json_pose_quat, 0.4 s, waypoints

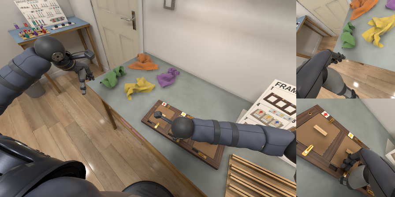R 408 -16 44, -17 4 -99, 95 -26 -17, 20, tips 15 29 125, 24 65 126, 6 64 126, -10 40 66, -21 39 60. L 423 436 227, -14 -6 -99, -90 -40 16, 96, tips 15 12 123, 21 -106 124, 4 -106 125, -13 -107 122, -28 -104 102. Base. Camera 123 27 612, 62 23 -75, 35 -94 0
{"right": {"position": [0.408, -0.016, 0.044], "rotation": [0.068, -0.792, -0.605, 0.054], "gripper": 0.020, "thumb": [0.015, 0.029, 0.125], "index": [0.024, 0.065, 0.126], "middle": [0.006, 0.064, 0.126], "ring": [-0.010, 0.040, 0.066], "little": [-0.021, 0.039, 0.060]}, "left": {"position": [0.423, 0.436, 0.227], "rotation": [0.064, 0.835, -0.544, -0.044], "gripper": 0.096, "thumb": [0.015, 0.012, 0.123], "index": [0.021, -0.106, 0.124], "middle": [0.004, -0.106, 0.125], "ring": [-0.013, -0.107, 0.122], "little": [-0.028, -0.104, 0.102]}, "base": [0.000, 0.000, 0.000]}

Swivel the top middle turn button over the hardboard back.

{"right": {"position": [0.456, -0.034, 0.060], "rotation": [0.049, -0.794, -0.605, 0.041], "gripper": 0.021, "thumb": [0.015, 0.030, 0.125], "little": [-0.021, 0.039, 0.059]}}
